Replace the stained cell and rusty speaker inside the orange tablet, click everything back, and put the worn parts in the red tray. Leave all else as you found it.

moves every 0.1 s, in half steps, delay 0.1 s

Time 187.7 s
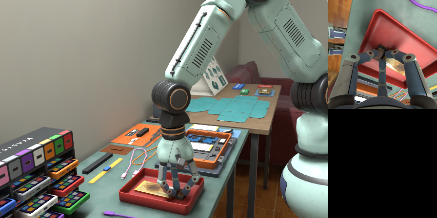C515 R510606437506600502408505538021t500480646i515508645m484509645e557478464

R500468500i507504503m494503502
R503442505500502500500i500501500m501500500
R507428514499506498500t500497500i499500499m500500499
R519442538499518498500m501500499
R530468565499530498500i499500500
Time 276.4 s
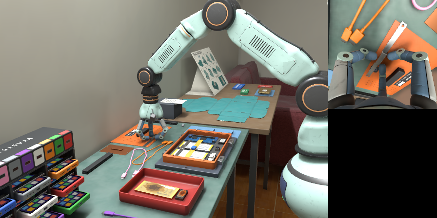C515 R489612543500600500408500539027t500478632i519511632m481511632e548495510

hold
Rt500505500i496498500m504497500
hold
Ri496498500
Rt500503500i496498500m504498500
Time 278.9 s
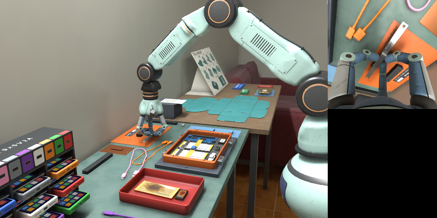C515 R489606543500600500408500539013t500483632i511508631m489508630e550492509

hold
R500500500
hold
R500498500
R500484500
R502468499
R512452489499500498500
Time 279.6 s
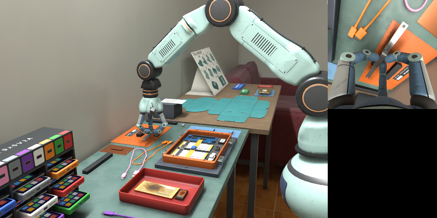C515 R489603543500600500408500539013t500483632i511508631m489508630e552490508

R526446475
R547460451499500498500
R563482433498500497500
R568496426497498495500
R570500425497498495500
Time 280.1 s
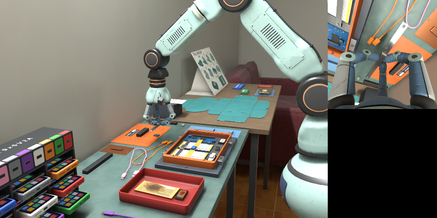C515 R502594530502600499408502538013t500483632i511508631m489508630e562478500

R573500426497500495500
R573500426497500495500
R571502427495498496500
R570502425495498496500
R567502428
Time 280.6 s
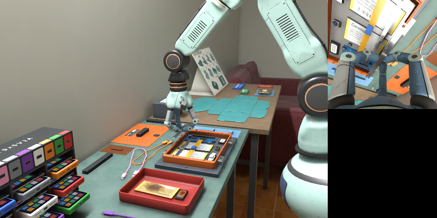C515 R522594509505600496407506537013t500483632i511508631m489508630e575468491

R562508435498500497500
R548522450498500497500
R529536468498500497500
R514540485
R504534495
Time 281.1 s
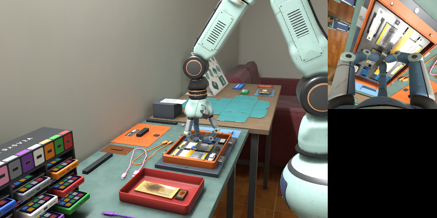C515 R533601498507600495408508537013t500483632i511508631m489508630e577467488

R502520499
hold
hold
hold
R498506501
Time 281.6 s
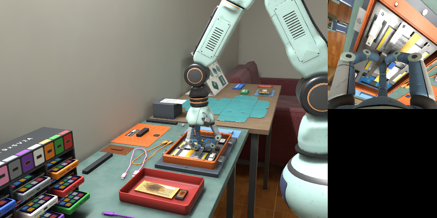C515 R533603498507600495408509537013t500483632i511508631m489508630e575468488

R498512501
R500510500
R500506500
R500504500
R500504500
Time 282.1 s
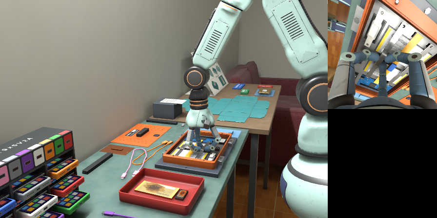C515 R533605498507600495408509537013t500484632i511508631m489508630e573469489

hold
R500502500
R500502500
hold
hold
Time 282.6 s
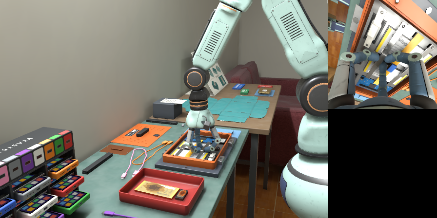C515 R533606498507600495408509537012t500484632i511508631m489508630e573469489

R500498500t500506496i495495496m505496496
Rt500507496i492495495m507495495
Rt500502499i498498499m502498499
Rt500498501i502501501m498501501
Rt500496501i505502501m495502501
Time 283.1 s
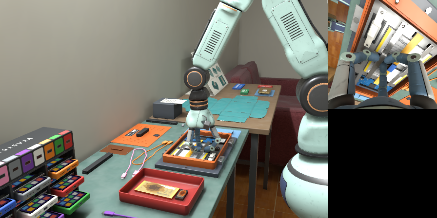C515 R533606498507600495408509537013t500482633i510508631m490508631e573469489

Rt500495500i506503500m494503500
Rt500495500i508503501m493503501
Rt500498500m494502502
hold
R500498500i502500501
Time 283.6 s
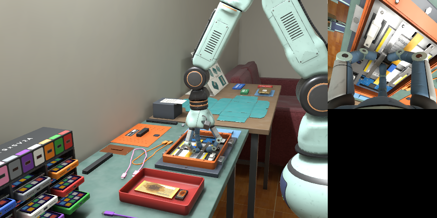C515 R533606498507600495408508537027t500478633i518511632m483511631e573469489

R500488500m497500501
R500478500t500506500i497497501m503497501
R502484499
R502494499501500502500t500505500i496498500m504498500
R502500499503500505500t500504500i495498500m505498500
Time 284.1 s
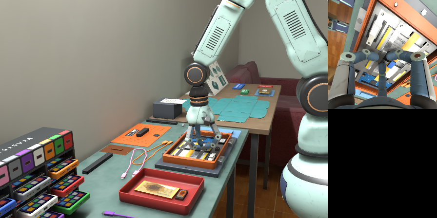C515 R533602498507600495408508537019t500484633i516509633m485509633e576467488

R504500499505500507500t500504500i495498500m505498500
R504500499505500507500t500504500i496497500m505497500
R504500499505500507500t500504500i496497500m505497500
R502500499503500505500t500505500i496497500m505497500
R502500499t500505500i495497500m505497500
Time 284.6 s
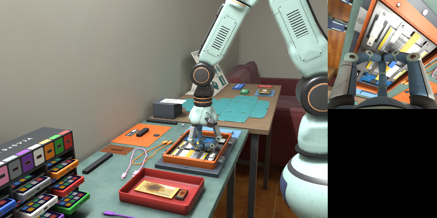C515 R534602497501600499407501537004t500490633i509505633m492505633e579466487

R500500500501500502500t500505500i495497500m505497500
R500504500t500501499i499500499m501499499
R500508500t500503498i496498497m505497497
R500510500t500504497m505497496
R500512500t500504498i495498497
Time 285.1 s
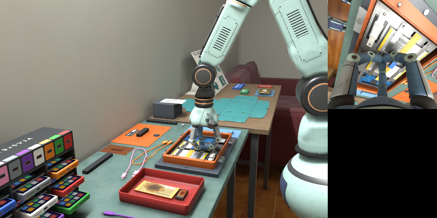C515 R534603497500600500407500537000t500492633i507504633m494504633e578466487

R500518500t500513491i484491487m516491486
R500524500t500521483i475485473m526485472
R502528499t500525476i470483462m530483462
R502528499t500523479i471484466m529483465
R500530500m529483466
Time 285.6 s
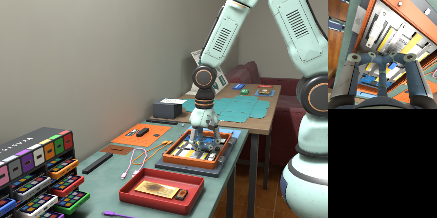C515 R534604497499600500407499537000t500494631i506503631m495503631e577467487

R500532500
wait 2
R502516499
R502500499t500522480i472484467m528483467
R502488499t500514487i479488478m521487478
R502478499t500498496i497499493m502498493
R500476500t500485501i511507500m488507500
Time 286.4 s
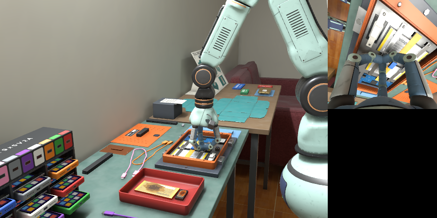C515 R534602497500600500407500537000t500493631i506502631m495503631e580465487

R498482501t500485502i513509502m486508502
R498490501
hold
hold
Ri501500500
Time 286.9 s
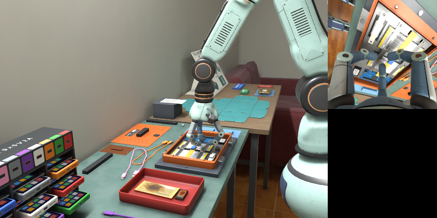C515 R534599497500600500407500537027t500478633i519511633m481511632e582465486

R500498500
R498486501
R488474503t500501500m501500500
R459476511i499500500
R430484521
R410494528
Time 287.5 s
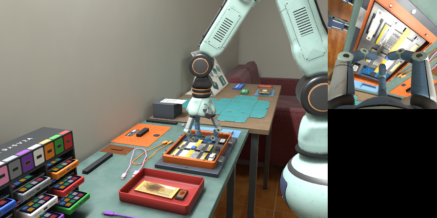C515 R528595499500600500407500537026t500479633i518511633m482511632e580465487

R401498529500502500500
R398500528
R401500529
R399500530
R399500530
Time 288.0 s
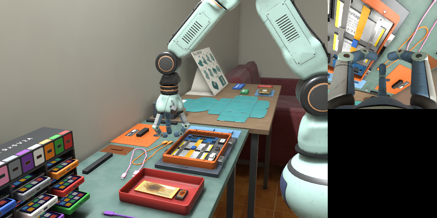C515 R501594507501600500408501538026t500479633i518511632m482511632e563475491

R398500528
R401502529
R399502530
R401502529
R417512523
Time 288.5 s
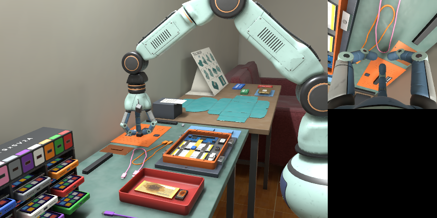C515 R471594516501600499408501538026t500479633i518511632m482511632e545492496

R436526520
R459540514
R478548507
R491546501
R496534501
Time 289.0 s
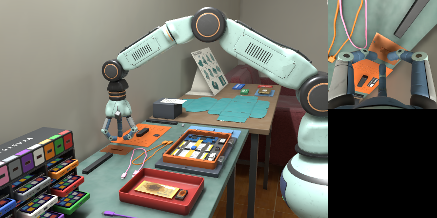C515 R461605519501600500408501538026t500479633i518511632m482511632e537505498

R500520500
hold
hold
hold
R500512500
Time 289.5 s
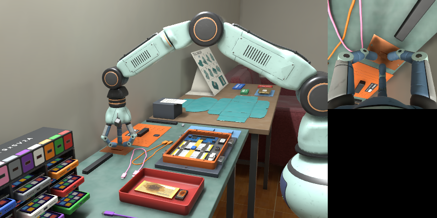C515 R461607519500600500408500538026t500479633i518511632m482511632e536506498

R498522501
R498524501
R498518501
R501512502
hold
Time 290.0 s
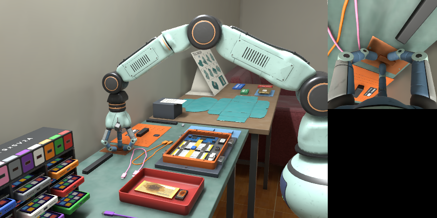C515 R461612519500600500408500538026t500479632i518511632m482511632e535508499

hold
R500502500t500504500i496497500m504497500
hold
Rt500504500i496497500m504497500
Rt500504500i496498500m504497500
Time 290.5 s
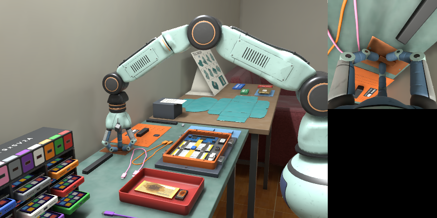C515 R461612519500600500408500538017t500483632i514508632m486508632e535508499

Ri496498500m504498500
Rt500499500i499500500m501500500
Rt500501498i496498497m504498497
Rt500503497i493496495m507496495
Rt500505497i491495494m509495494
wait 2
R500500500m509496494
hold
Ri491496494
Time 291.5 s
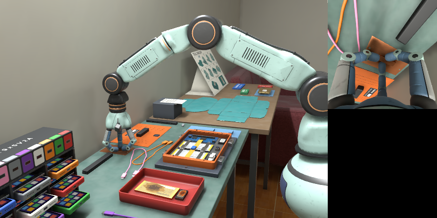C515 R461612519500600500408500538015t500485632i514507633m486507632e535508499

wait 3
R500498500
hold
R500498500
R500496500
R500492500m509497494
R500490500i491497494
R500486500
R500480500
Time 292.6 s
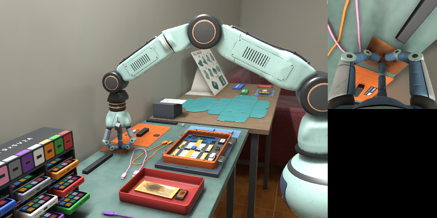C515 R461610519500600500408500538014t500485631i514507632m486507632e535507499

R500478500
R500480500
R500488500
hold
hold
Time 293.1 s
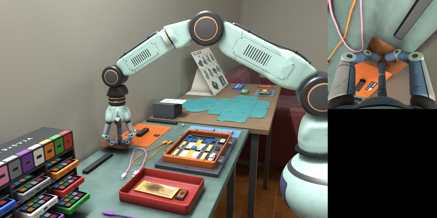C515 R461606519500600500408500538014t500485631i514507632m486507632e536505498

R500484500
R503466501i490498494m510498494
R516446501
R536438502
R566454504
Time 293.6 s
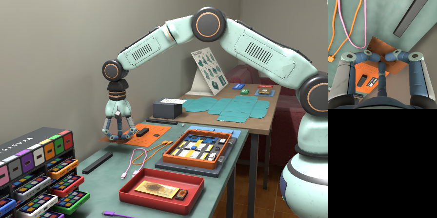C515 R464596519500600500408500538014t500486631i514507633m486507632e541498498

R592480507
R604494506500500500500
R607498507
R607500507502500499500t500502499
R608500509
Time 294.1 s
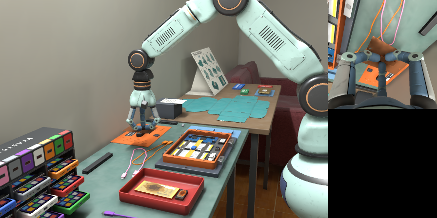C515 R489593521499600500408499538014t500486631i514507633m486507632e559479496

R607500507
R609500508
R607500507
R605500508502500499500
R605502508
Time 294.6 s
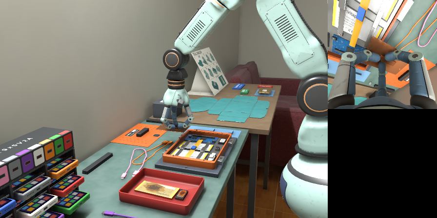C515 R521593523499600501408498538014t500486631i514507633m486507632e576468494

R598506505i489498493
R575520504
R548534503
R524538503i490498494m510498494
R508534502
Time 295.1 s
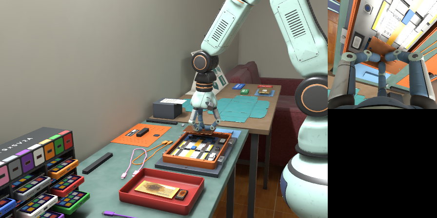C515 R538598524499600501408499538014t500486631i514507633m486507632e581466493

R503520501
R500506500i489498493m511498493
hold
Rt500501500
R500500500
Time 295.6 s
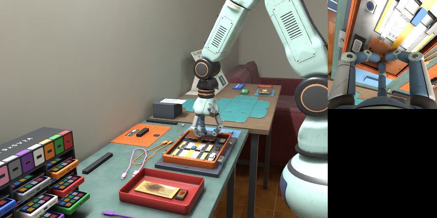C515 R539602524499600501408499538014t500486632i514507633m486507632e579467495

R500506500499500503500m511499494
R500510500
R500508500
R500506500
R500506500
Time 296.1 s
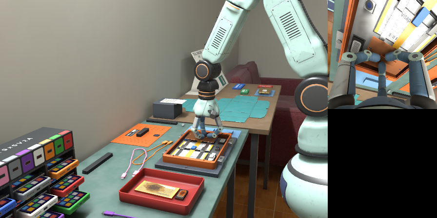C515 R539604524498600501408498538014t500486632i514507633m486507633e578468495

hold
R500502500
R500504500m511499493
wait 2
R500502500t500507496i481494486m519494486
Rt500509495i482492486m518492486
Rt500503498i493497496m507498496
Rt500499500i501500500m499501500
Rt500496500i503502500m497502500
Rt500495500i504503500m496503500
R500500500m496502500
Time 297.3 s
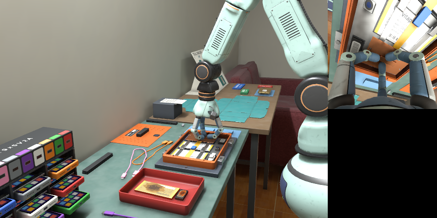C515 R539604524498600501408498538019t500483631i516508632m484508632e578468496

Ri503502500
hold
R500498500t500499501m499501500
R500494500t500498501
R500488500t500504501i496498500m504498500
R498490501
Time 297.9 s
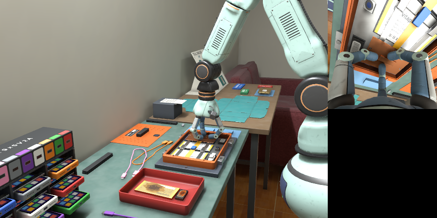C515 R539603524498600501408498538026t500480632i518510632m482510632e579467495

R497496502m504498500
R492500503499500498500t500504500i496498500m504498500
R489500502i496498500m504498500
R489500502499500498500t500504500i496498500m504498500
R492500503t500504500i496498500m504498500
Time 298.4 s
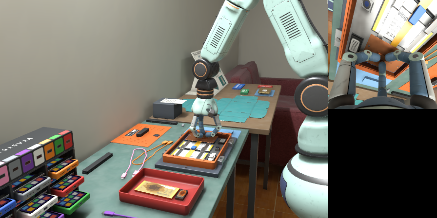C515 R537602525499600500408499538012t500487632i512507632m488507632e578468496

R494500502t500504500i496498500m504498500
R496500501t500504500i496498500m504498500
R498502501t500504500i496497500m504498500
R498504501t500505500i496497500m504498500
R500508500t500502500i498498500m502499500
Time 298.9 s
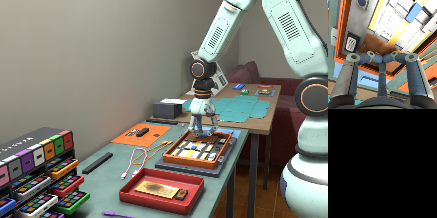C515 R536603525499600500408499538000t500493633i507504633m493504633e577469496

R500510500t500503498i496498497m504497497
R500514500t500507494i491494492m510494492
R500520500t500516487i479488480m521487480
R500526500t500524478i472483465m529483465
R502528499499500498500t500523479i472484466m529483465
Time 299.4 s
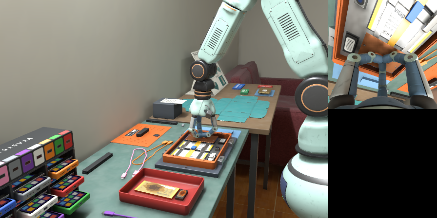C515 R536604526499600501408499538000t500495631i506504631m494504631e576469497

R502532499t500523480m528483466
R502532499
hold
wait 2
R502516499
R502500499t500522481i472484468m528483467
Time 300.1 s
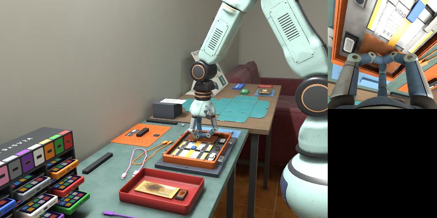C515 R536604526499600501408499538000t500495630i506504631m495504631e576469497

R502490499t500514487i480488478m521487478
R502480499t500498497i497497494m503497494
R500476500t500485502i511506500m489506500
R500480500t500485503i513507502m487507502
Rt500488503
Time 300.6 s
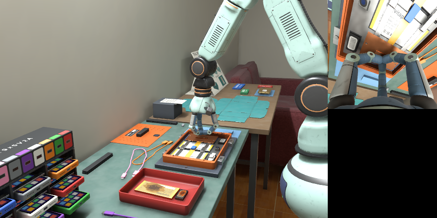C515 R536600525500600500408500538015t500483632i513507631m487507631e579467495

hold
hold
Rm499501500
R498498501
R497484502
R487472506t500495500i505503500m495503500
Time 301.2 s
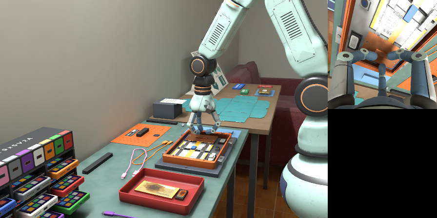C515 R536599526500600500408500538026t500479633i518510633m482510633e580467494

R463476520t500493500i506504500m494503500
R436486537m495503500
R417494549
R409498555
R408500553
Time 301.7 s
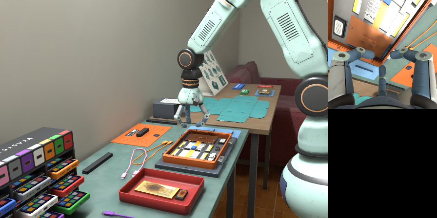C515 R521594534500600500408500538040t500472633i524514633m476514633e571472500

R410500552
R408500553
R409500555
R409500555
R411502554
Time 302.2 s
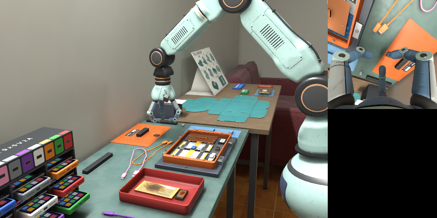C515 R496594549500600500408501538040t500472633i524514633m476514633e556487510

R417510549501498502500
R429520541
R452534528501500502500
R472544516
R486542507
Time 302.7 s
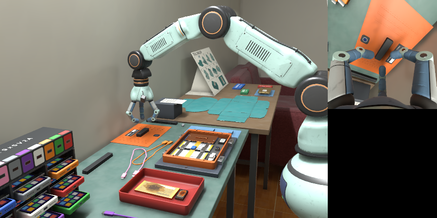C515 R478601560501600500407501538040t500472633i524514633m476514633e545504517

R495536503
R500520500
hold
hold
hold
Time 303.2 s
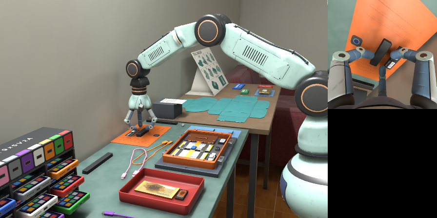C515 R477606560500600500407500538040t500472633i524514633m476514633e544507517

hold
R501512502
R501522502
R501524502
R500518500
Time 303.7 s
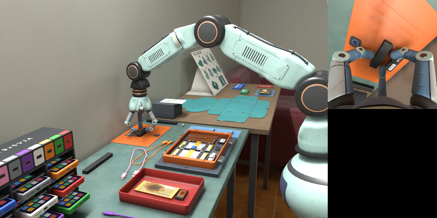C515 R477610560500600500407500538040t500472633i524514633m476514633e543508518

R500510500
hold
hold
Rt500514500i489494500m511494500
hold
Rt500509500i489494500m511494500
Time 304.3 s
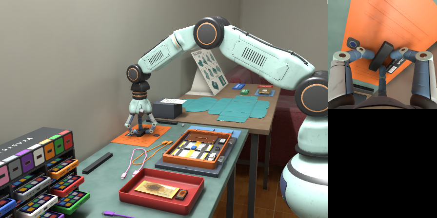C515 R477611560500600500407500538030t500478634i520512633m480512634e543509518

Rt500504495i493494493m507494493
Rt500512489i485488484m515488484
Rt500518484i480485477m520485477
Rt500519486i484486483m516486483
Rt500522486i488484488m513484488
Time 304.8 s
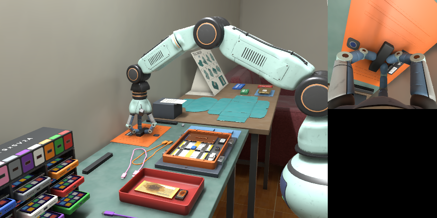C515 R477611560500600500407500538017t500478631i507511626m493511627e543509518

Rt500521488i488486489m513486488
Ri488486488
Rt500521486i488486486m513485485
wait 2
R500498500
R500494500
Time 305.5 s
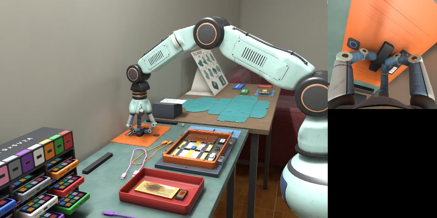C515 R477611560500600500407500538016t500478633i507511628m493511629e543509518

R500488500
R500484500
R500482500
R500478500
R500478500
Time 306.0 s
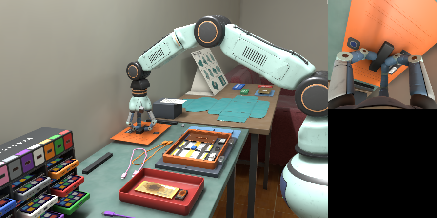C515 R477606560500600500407500538016t500478633i507511628m493511629e544507518

R500482500
hold
hold
hold
R500486500
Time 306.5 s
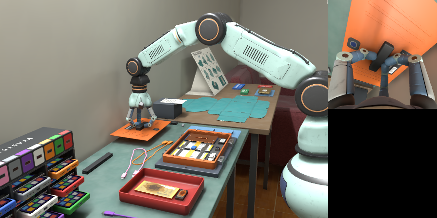C515 R477604560500600500407500538016t500478633i507511628m493511629e544506517

R503468498
R510450490
R522442480
R544456458
R562478438499500498500
